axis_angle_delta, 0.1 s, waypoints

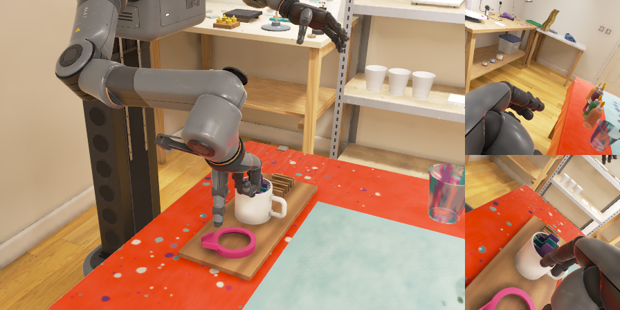R 508 -457 106, 1 2 -100, 0 100 2, 96, tips 17 -10 123, 29 104 124, 6 104 125, -13 40 67. L 482 107 283, 47 -69 -56, -81 -58 4, 96, tips 17 13 122, 29 -106 123, 6 -107 125, -18 -107 121. Base. Camera 853 -1152 587, -40 80 -44, 89 45 1

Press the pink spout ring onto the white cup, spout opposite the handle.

right position: 0.1 0.3 -3.9; thumb: 0.0 0.0 -0.1; index: 0.0 0.0 0.0; middle: 0.0 0.0 0.0; ring: 0.0 0.0 -0.1
left position: 0.0 0.0 0.0
base: 0.0 0.0 0.0
